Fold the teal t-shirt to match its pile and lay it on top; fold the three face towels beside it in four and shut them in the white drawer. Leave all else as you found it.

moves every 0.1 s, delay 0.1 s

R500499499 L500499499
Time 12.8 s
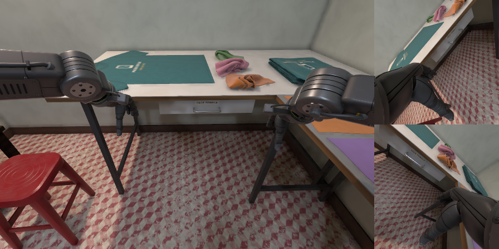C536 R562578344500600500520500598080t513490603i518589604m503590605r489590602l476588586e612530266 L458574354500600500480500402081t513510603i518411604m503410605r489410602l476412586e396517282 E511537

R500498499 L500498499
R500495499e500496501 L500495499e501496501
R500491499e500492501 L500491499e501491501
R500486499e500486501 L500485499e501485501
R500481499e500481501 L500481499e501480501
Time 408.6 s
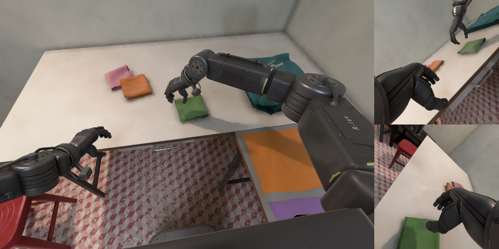C554 R492624369507600505403505523037t513515604i518564605m503564605r490565602l477566592e570570318 L436622318517594529490531405045t513489604i517432606m503432605r489432602l477430592e373555241 E491554

R499499512 B490500500
R499499510 B491500500
R500500508 B493500500
R500500506 B495500500
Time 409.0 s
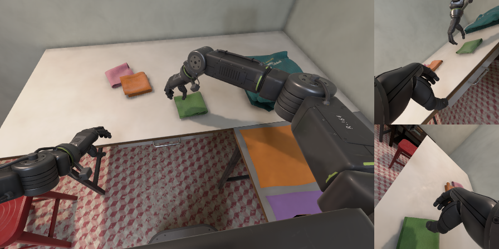C554 R492624374507600505403505523037t513515604i518564605m503564605r490565602l477566592e566570319 L436622318517594529490531405045t513489604i517432606m503432605r489432602l477430592e373555241 E491554

R500500505 B496500500
hold
hold
hold
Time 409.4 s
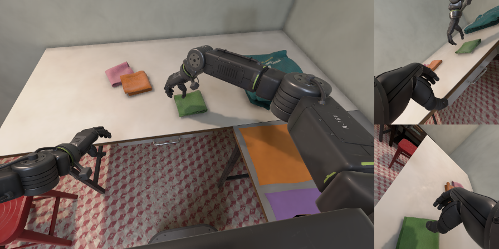C554 R491624376507600505403505523037t513515604i518564605m503564605r490565602l477566592e564570319 L436622318517594529490531405045t513489604i517432606m503432605r489432602l477430592e373555241 E491554

hold
hold
hold
L501500499
R501499499e499502501 L501502499e500503502
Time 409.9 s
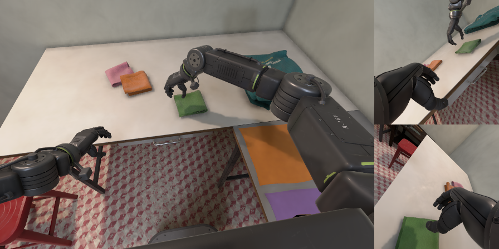C554 R491624376507600506403505523037t513515604i518564605m503564605r490565602l477566592e564570319 L436622318517594529490531405045t513489604i517432606m503432605r489432602l477430592e373555241 E491554

Re499504501 L501506499e500507502
R501498499e500506501 L501510499e500512501
Re501508501 L501514499e500515501
Re501510502 L501518499e500519501
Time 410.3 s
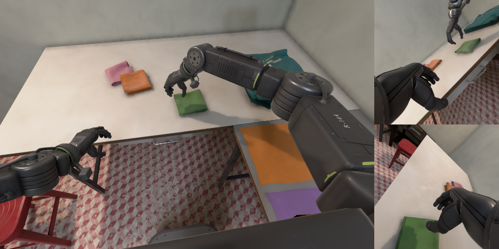C554 R491622376507600506403505523037t513515604i518564605m503564605r490565602l477566592e564569319 L436622318517594529490531405045t513489604i517432606m503432605r489432602l477430592e373555241 E491554

Re501512502 L501521499e500522502
Re501512502 L501523500e500524502
Re501512502 L501524500e500524503
Re501512502 L501525499e500525502
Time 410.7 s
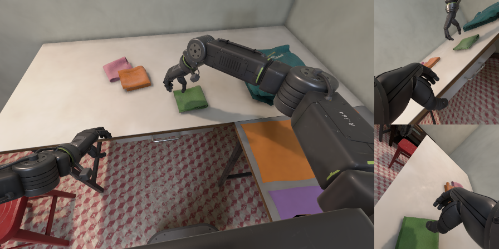C554 R491616376507600506403505523037t513515604i518564605m503564605r490565602l477566592e565566320 L436622318517594529490531405045t513489604i517432606m503432605r489432602l477430592e373556241 E491554

Re500514502 L501525499e500525501
R501499499e500513502 L501523499e500524501
R501500499e499513502 L500521499e500523500
Re499511502 L501518499e500520500
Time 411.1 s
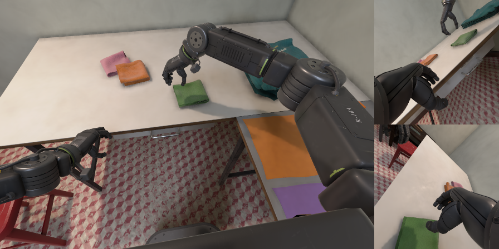C554 R491607376507600506403505523037t513515604i518564605m503564605r490565602l477566592e566562320 L436623318517594529490531405045t513489604i517432606m503432605r489432602l477430592e373556241 E491554

Re499509501 L501514499e500516501
L501510499e500511501
hold
hold
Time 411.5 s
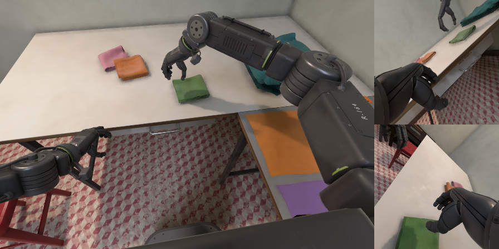C554 R491601376507600506403505523037t513515604i518564605m503564605r490565602l477566592e566559321 L436622318517594529490531405045t513489604i517432606m503432605r489432602l477430592e373555241 E491554

hold
hold
L505502500503499500500t500499501r500502500l500502500
L511504500506498499500t500493500i500503500m500502500
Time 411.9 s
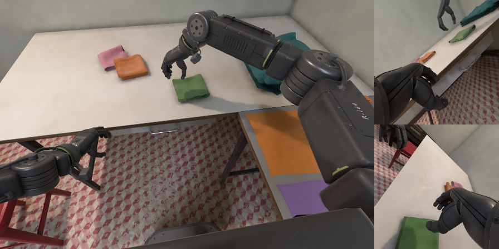C554 R491600376507600506403505523037t513515604i518564605m503564605r490565602l477566592e566559321 L436622318517594529490531405045t513489604i517432606m503432605r489432602l477430592e373555241 E491554

L519508500511497498500t500498500i500502500
R501500499 L525510501515496497500t500494499i500504499
L529512501518496497500t500502500i500501500m500501500
L531513502519496497500
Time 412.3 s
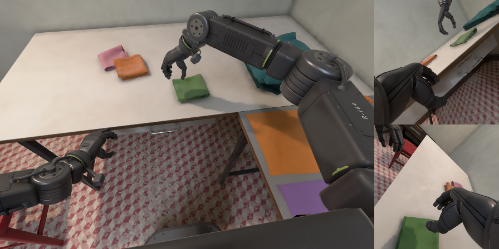C554 R491600376507600506403505523037t513515604i518564605m503564605r490565602l477566592e566559321 L442625319517589541494543410037t513484604i517436605m503434605r489434602l477432592e374560246 E491554

L532514501519496497500
L533514501519497497500t500501500
L533514501519497498500
L533515501519497498500e528549518
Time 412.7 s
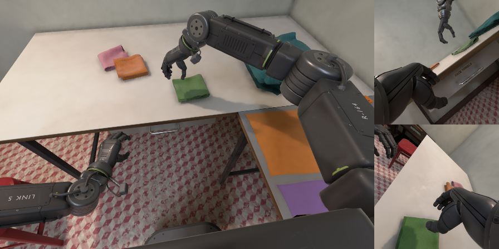C554 R491601376507600506403505523037t513515604i518564605m503564605r490565602l477566592e566559321 L452629321518578561500562421040t513487604i517435606m503434605r489434602l477432592e380572256 E491554

L532516502519497499500e530551511
L532517502519497499500e533551505
L531517503519497500500e535549503
L532517505519497500500e538546501
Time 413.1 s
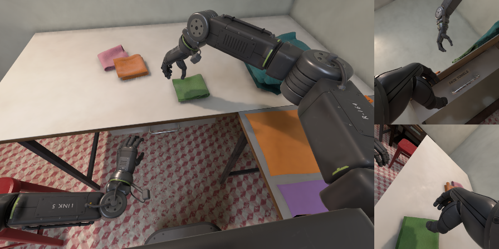C554 R491600376507600506403505523037t513515604i518564605m503564605r490565602l477566592e566559321 L463634322516562577503578437040t513487604i517435606m503434605r489434602l477432592e389589261 E491554

L531518509519498500500e540545498
L531519512519498500500e543542496
L530520515519498501500e546540495
L529519517518498501500e548536494
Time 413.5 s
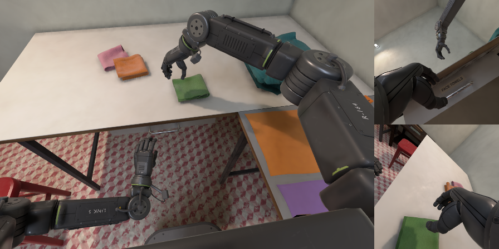C554 R491600376507600506403505523037t513515604i518564605m503564605r490565602l477566592e566559321 L473640326514543589505590456040t513487604i517435606m503434605r489434602l477432592e402604261 E491554

L525517515515499501500e544529495
L519514512512499501500e536521496
L512508507e523513497
L505504503503500501500
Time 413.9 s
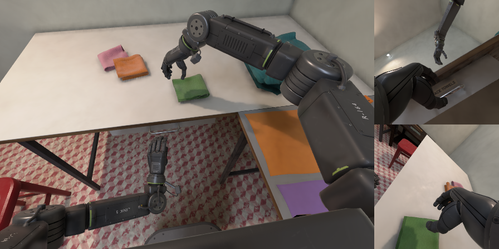C554 R491600376507600506403505523037t513515604i518564605m503564605r490565602l477566592e566559320 L481645332512527596504596473040t513487604i517435606m503434605r489434602l477432592e417615259 E491554

L502501500
hold
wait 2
L499500504
L498500509e504501500
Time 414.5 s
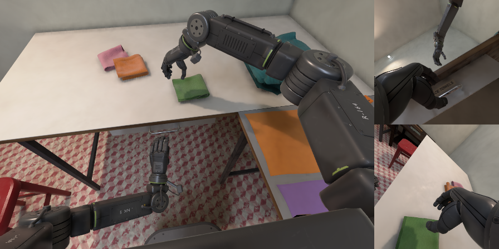C554 R491600376507600506403505523037t513515604i518564605m503564605r490565602l477566592e566559321 L482645332512525596504597474040t513487604i517435606m503434605r489434602l477432592e420616258 E491554

L497501516501499500500e507503500
L496502520e510504499
L495503523e511504500
L495503524e512504501
